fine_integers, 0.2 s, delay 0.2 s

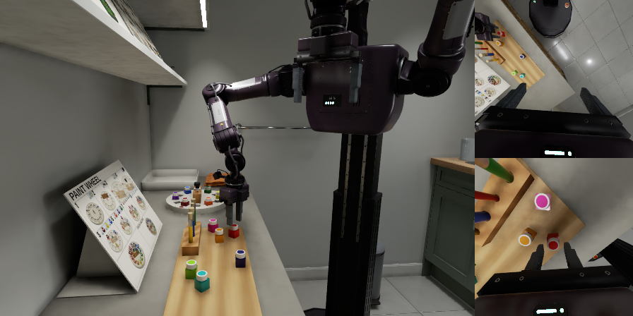R 347 -277 72, 1 0 -100, -100 -2 -1, 40. L 490 82 486, 0 0 -100, 0 100 0, 110. Base. Camera 1091 334 470, -77 -62 -18, -63 78 1
34693,-27714,7223,-22415,21966,-63,4017,48994,8185,48634,-2,-31414,-34,11000,0,0,0

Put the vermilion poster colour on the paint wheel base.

34814,-27773,6439,-22378,22031,13,4017,49043,8235,48597,-2,-31413,-16,11000,4,4,-3
